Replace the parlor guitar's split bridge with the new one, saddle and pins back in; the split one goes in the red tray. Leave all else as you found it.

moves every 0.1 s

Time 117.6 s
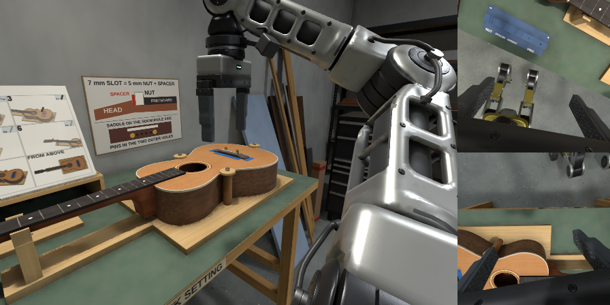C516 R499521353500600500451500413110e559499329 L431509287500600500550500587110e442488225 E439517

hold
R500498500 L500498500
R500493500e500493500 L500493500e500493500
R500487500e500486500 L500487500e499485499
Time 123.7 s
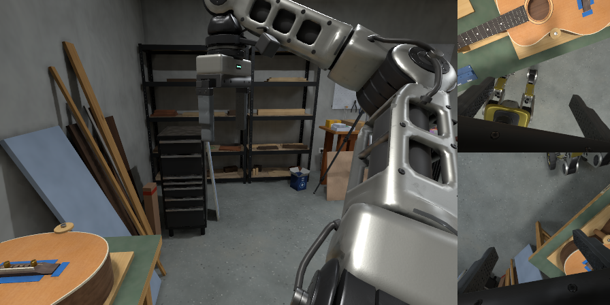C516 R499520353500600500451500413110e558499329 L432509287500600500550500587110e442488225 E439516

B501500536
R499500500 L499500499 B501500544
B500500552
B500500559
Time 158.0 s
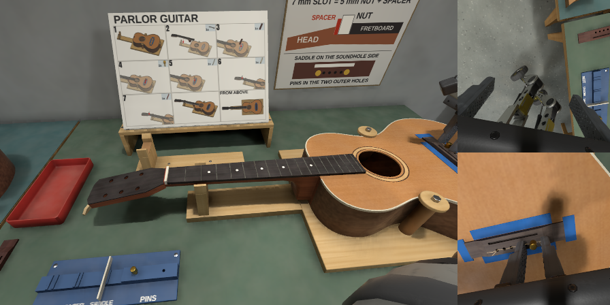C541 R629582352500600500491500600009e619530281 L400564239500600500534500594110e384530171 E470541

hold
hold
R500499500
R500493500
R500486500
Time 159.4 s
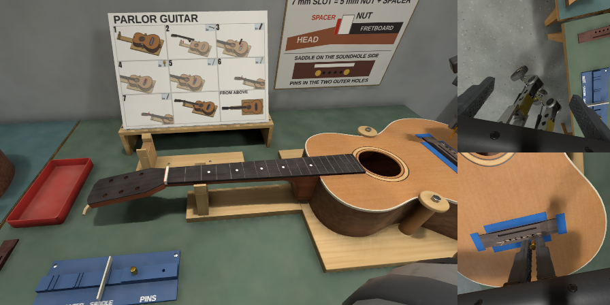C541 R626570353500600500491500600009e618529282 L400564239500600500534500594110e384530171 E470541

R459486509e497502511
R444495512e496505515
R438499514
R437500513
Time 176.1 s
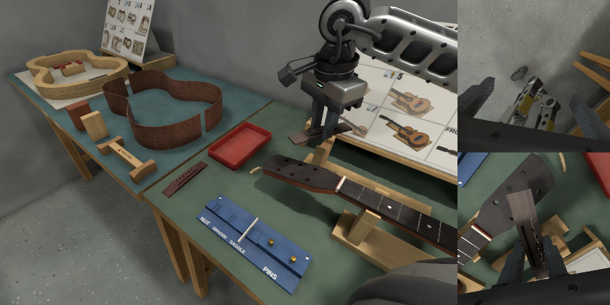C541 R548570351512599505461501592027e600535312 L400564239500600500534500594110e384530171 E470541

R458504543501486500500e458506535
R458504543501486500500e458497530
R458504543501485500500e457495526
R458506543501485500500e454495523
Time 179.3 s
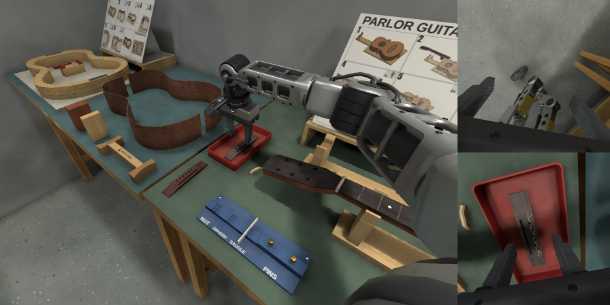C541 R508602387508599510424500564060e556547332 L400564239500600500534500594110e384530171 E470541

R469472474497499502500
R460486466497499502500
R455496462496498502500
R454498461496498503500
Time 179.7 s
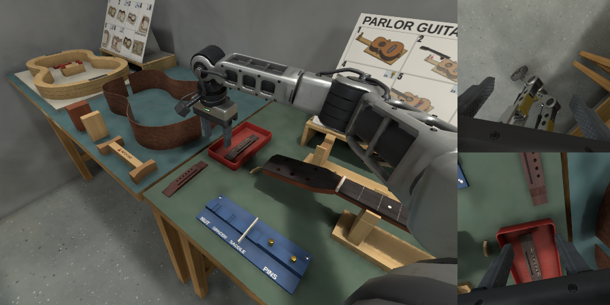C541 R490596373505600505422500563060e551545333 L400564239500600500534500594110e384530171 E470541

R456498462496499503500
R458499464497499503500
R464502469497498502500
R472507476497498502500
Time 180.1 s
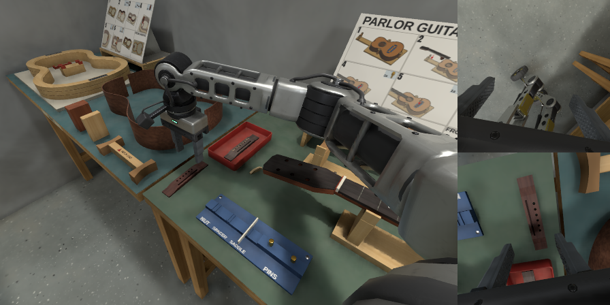C541 R473596358501600501421500561060e541547333 L400564239500600500534500594110e384530171 E470541

R483512485
R493514494
R499512499
hold
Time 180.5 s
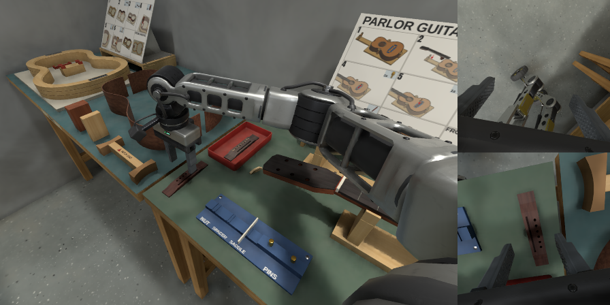C541 R470601355500600500420500561060e538550332 L400564239500600500534500594110e384530171 E470541

hold
hold
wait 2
R500509501500500500484
R501518502500501500500
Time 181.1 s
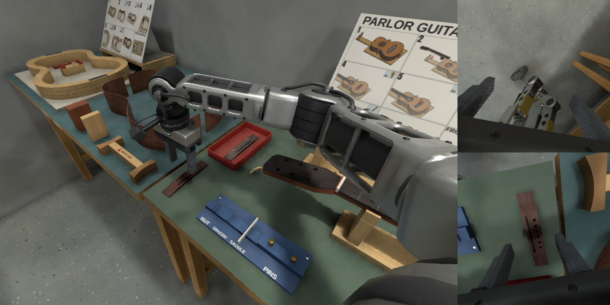C541 R470603356500600500420500561049e538550332 L400564239500600500534500594110e384530171 E470541

R501522502
R501521502
R500518501
R500515500
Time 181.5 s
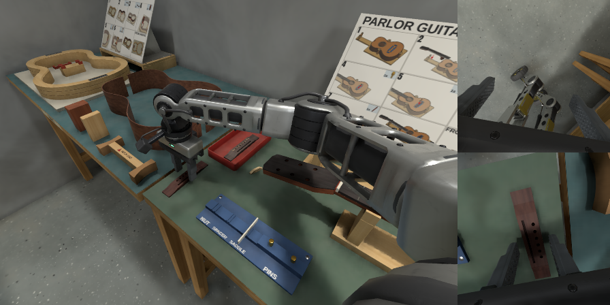C541 R471611356500600500421500561044e538554330 L400564239500600500534500594110e384530171 E470541

R500509500
R500503500
hold
R500500500500500500460
R500500500500500500460
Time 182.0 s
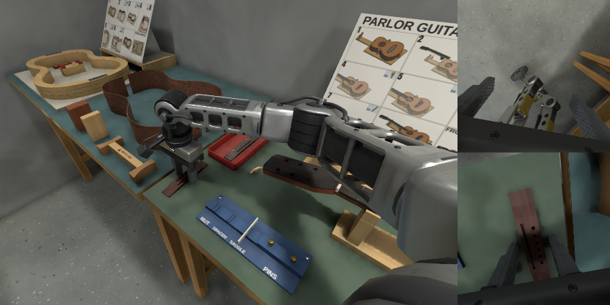C541 R471614356500600500421500561044e538555330 L400564239500600500534500594110e384530171 E470541

R500500500500500500460
R500500500500500500490
R500498500500500500490
R500492500500500500490
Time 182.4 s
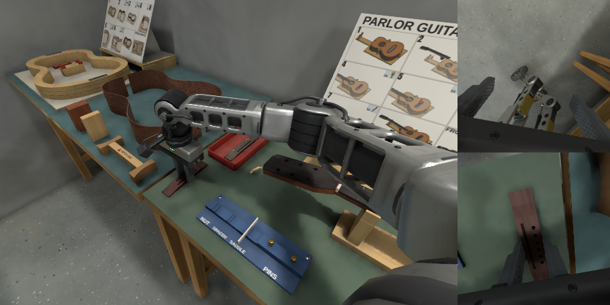C541 R471613356500600500421500561027e538555330 L400564239500600500534500594110e384530171 E470541

R500484500
R500477500
R500476500
R500484500
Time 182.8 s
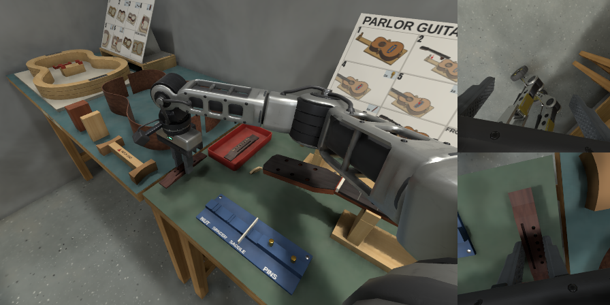C541 R471604356500600500421500561027e538551331 L400564239500600500534500594110e384530171 E470541

hold
hold
hold
R500481500
R503461499500502500500
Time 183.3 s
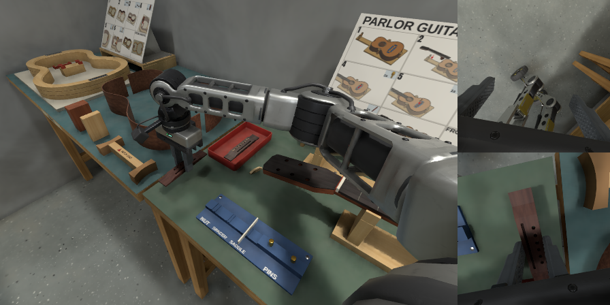C541 R471601356500600500421500561027e539549332 L400564239500600500534500594110e384530171 E470541

R511446497500506500500e510481505
R521443495500511500500e518475506
R532445492500515500500e531463506
R541452489499517500500e542459503
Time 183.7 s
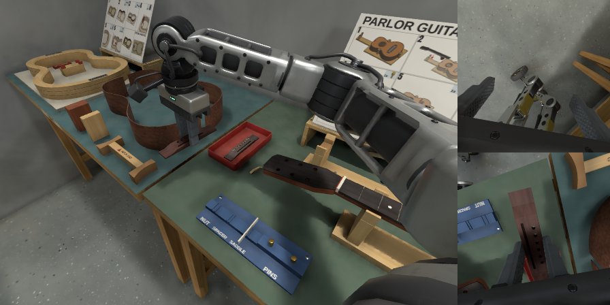C541 R479577354500600501431499572027e547537334 L400564239500600500534500594110e384530171 E470541

R552468486499518499500e552474496
R560484484499518499500
R564495483499518500500
R565499482499517500500
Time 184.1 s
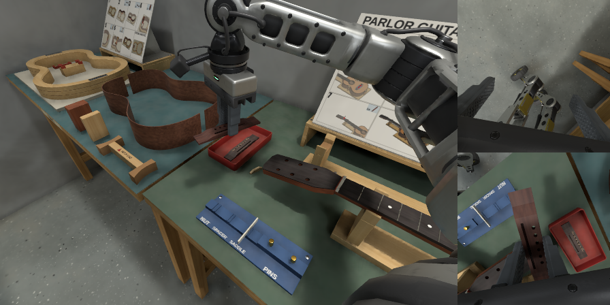C541 R504568348499600501452499588027e572531330 L400564239500600500534500594110e384530171 E470541

R565501482499517499500
R565501483499517499500
R565501483499517500500
R565501482499517500500
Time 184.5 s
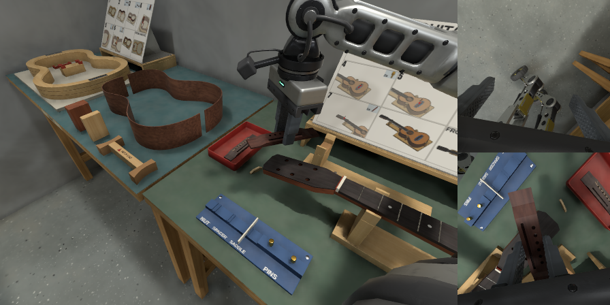C541 R531568340499600501476499597027e597531315 L400564239500600500534500594110e384530171 E470541

R564500482499517499500
R562500483499516499500
R555500485499514500500
R545501488500512500500
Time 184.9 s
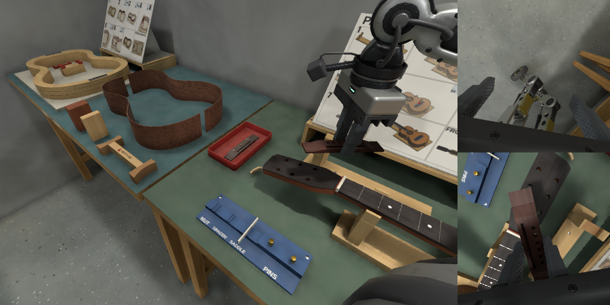C541 R558568333499600500499500600027e615529291 L400564239500600500534500594110e384530171 E470541

R527501493500507499500
hold
hold
hold
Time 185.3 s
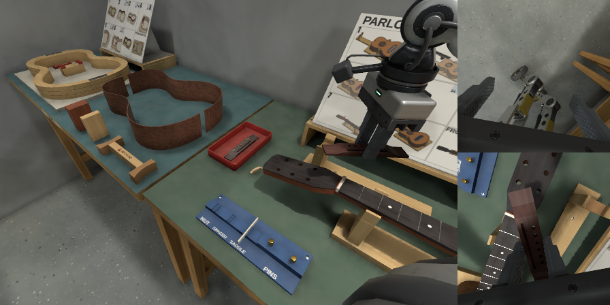C541 R564568331500600500505500600027e617528284 L400564239500600500534500594110e384530171 E470541

B500500499
B500500494
B500500484
B500500472
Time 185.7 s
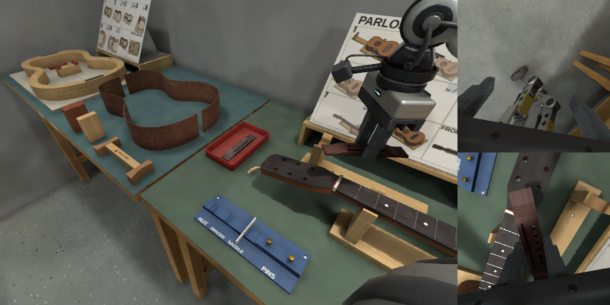C541 R564568331500600500505500600027e617528285 L400564239500600500534500594110e384530171 E470541

R501500500 B500500461
L500500501 B500500451
B500500443
R501500500 B500500436
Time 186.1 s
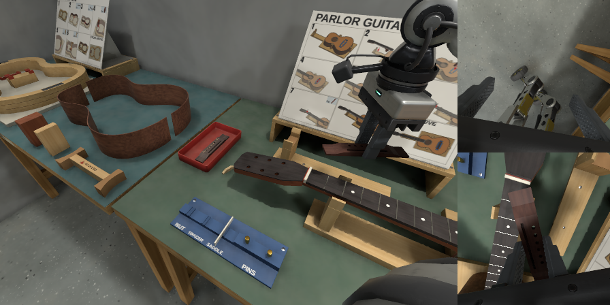C541 R565568331500600500505500600027e617528284 L400564239500600500534500594110e384529172 E470541

B500500430
B500500425
R500500499 B500500423
L501500501 B500500422
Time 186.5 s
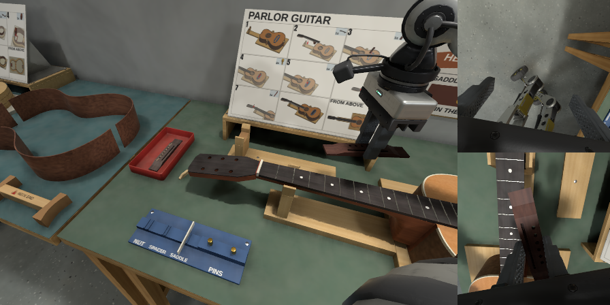C541 R565568331500600500505500600027e617528284 L400564239500600500534500594110e384529172 E470541

B500500423
L500500500 B500500426
B500500432
B500500438
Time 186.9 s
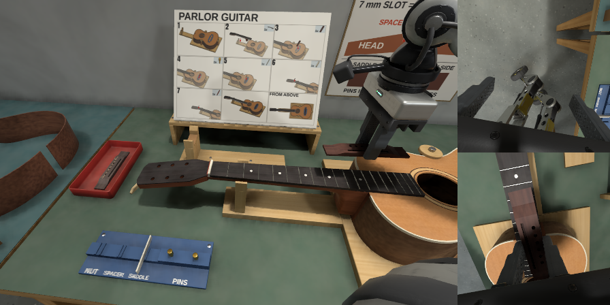C541 R565568331500600500505500600027e617528284 L400564239500600500534500594110e384529172 E470541

B500500445
L500500499 B500500454
B500500465
R499499501 B500500476
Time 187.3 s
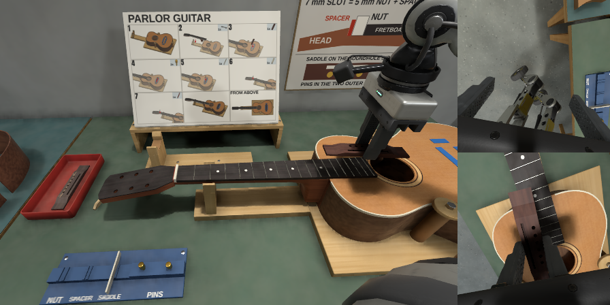C541 R565568331500600500505500600027e617528284 L400564239500600500534500594110e384529172 E470541

B500500487
R499500501 L500500499
hold
hold
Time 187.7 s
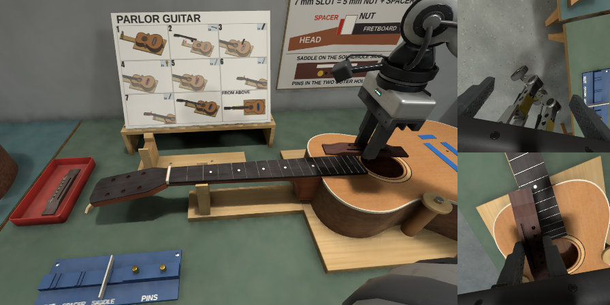C541 R564568331500600500505500600027e617528285 L400564239500600500534500594110e384530171 E470541

hold
R512500502500508500500
R526500505500516500500
R536500507500522500500
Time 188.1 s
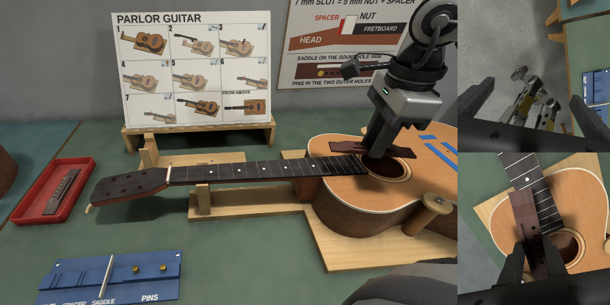C541 R570568332500600500517500599027e618528281 L400564239500600500534500594110e384530171 E470541

R541500508500526500500
R543500509500527500500
R543500509500527499500e504500483
R543500508501528499500e502501488
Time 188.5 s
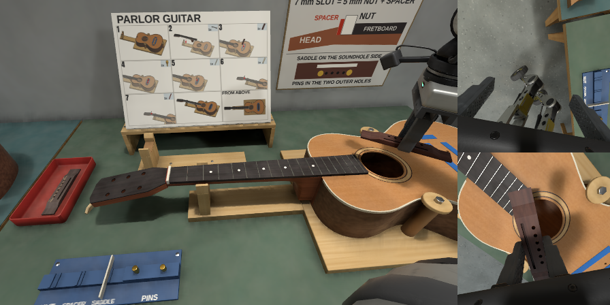C541 R588568336500600500554500584027e620526273 L400564239500600500534500594110e384530171 E470541

R543500508501528499500
R543500509500527500500
R543500509500527500500
R543500509500527499500
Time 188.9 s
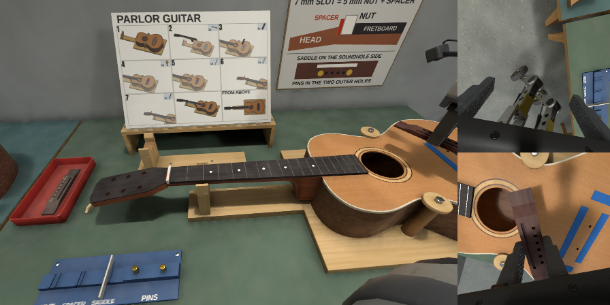C541 R607568340499600500584501555027e621525270 L400564239500600500534500594110e384530171 E470541

R543500508500527499500e500502502
R541501508501526500500
R538505508501524499500
R528516506500518499500
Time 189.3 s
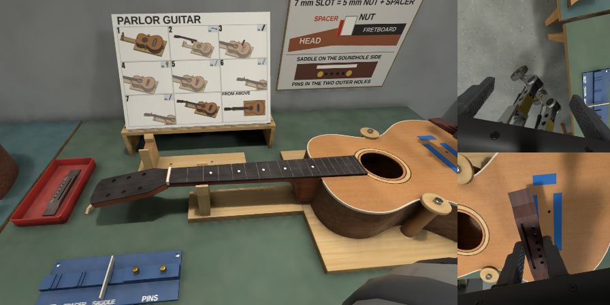C541 R625570343500600500598500518027e620526272 L400565239500600500534500594110e384530171 E470541

R516525504500510499500
R507525502500504500500
R502519501
R500510500
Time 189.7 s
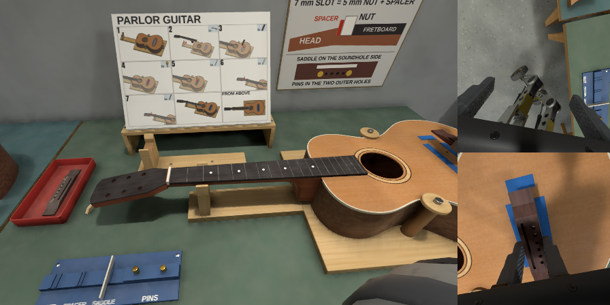C541 R629579344500600500600500508027e620526273 L400565239500600500534500594110e384530171 E470541

hold
hold
hold
R499505500
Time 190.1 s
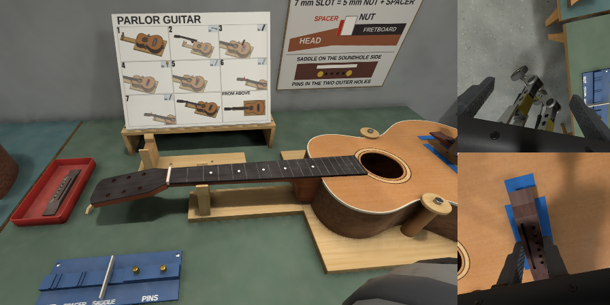C541 R629580344500600500600500509027e620526273 L400565239500600500534500594110e384530171 E470541

R500510500500501500500
R500511500
R500508500
R500504500
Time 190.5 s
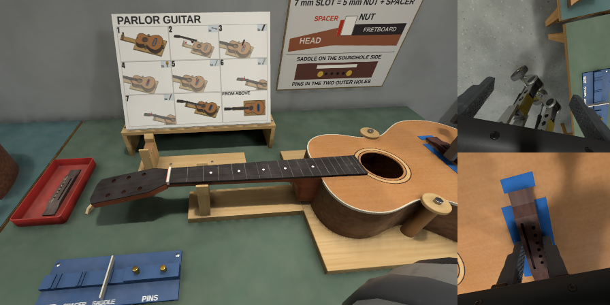C541 R629584344500600500600500508027e620527273 L400565239500600500534500594110e384530171 E470541

hold
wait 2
R500501500
R500502500
R500503500
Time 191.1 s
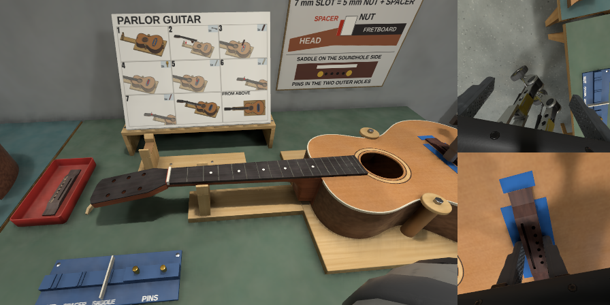C541 R629585344500600500600500508027e620527273 L400565239500600500534500594110e384530171 E470541

R500503500
hold
hold
R500501500500500499517
hold
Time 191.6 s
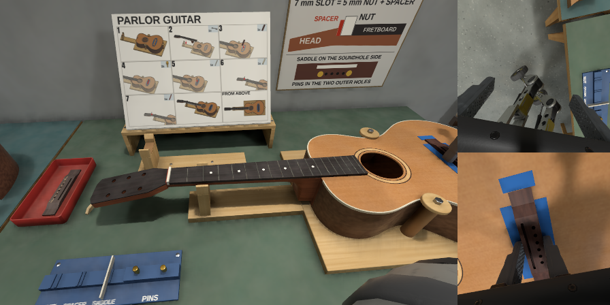C541 R629586344500600500600500508042e620527273 L400565239500600500534500594110e384530171 E470541

hold
hold
R500491500e500502499
R500473500e500501501
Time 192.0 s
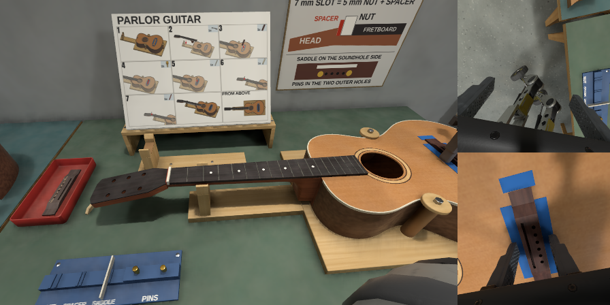C541 R629584344501600500600499508044e620527272 L400564239500600500534500594110e384530171 E470541

R489461498500500500472e500498498
R472461495e500496497
R456472492e501499495
R444488491
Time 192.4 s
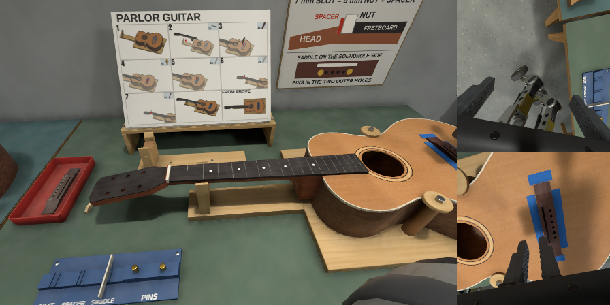C541 R619568342501600500600499508016e621526271 L400564239500600500534500594110e384529171 E470541

R438498490
R436501489
R435501490e498505513
R435501490
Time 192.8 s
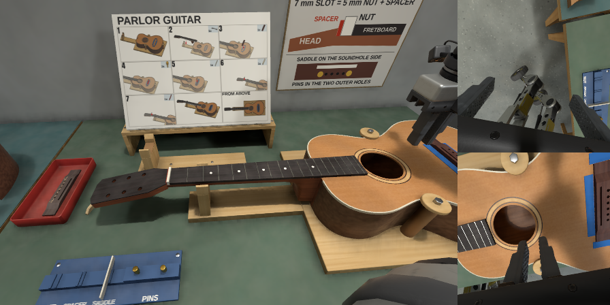C541 R592568338501600500600499508016e620526273 L400565239500600500534500594110e384530171 E470541

R435501490
R435501489
R435501489
R436500488
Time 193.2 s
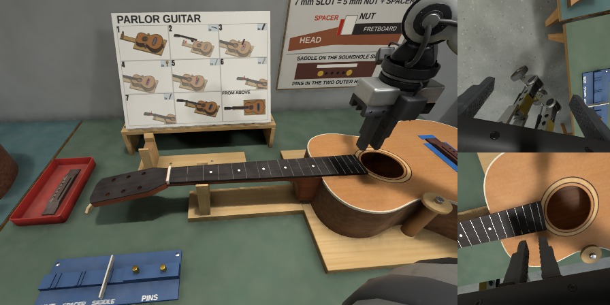C541 R564568333501600500600499508016e616527287 L400564239500600500534500594110e384530171 E470541

R436500488
R437501486
R437501484
R438500483500500501500e456508550
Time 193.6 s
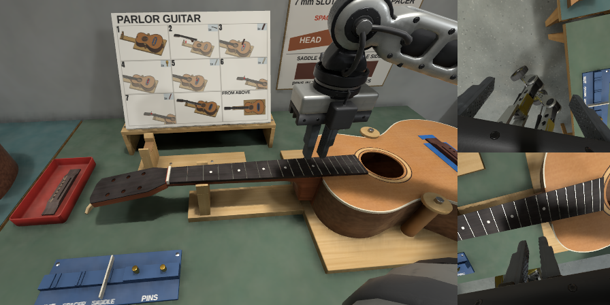C541 R536568327501600500600499508016e603532309 L400564239500600500534500594110e384530171 E470541

R439500482e449504546
R439500481e442504542
R439501479e438496536
R440500477e437490528 Le499500500
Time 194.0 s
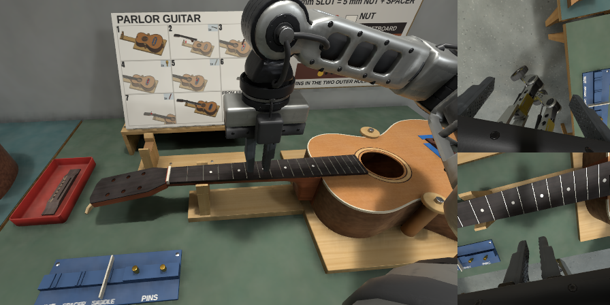C541 R510568319501600500600499508016e578532328 L400564239500600500534500594110e384530171 E470541

R441500475e438485521
R441500474e436485514
R441500474e434488507
R441500474e433492500
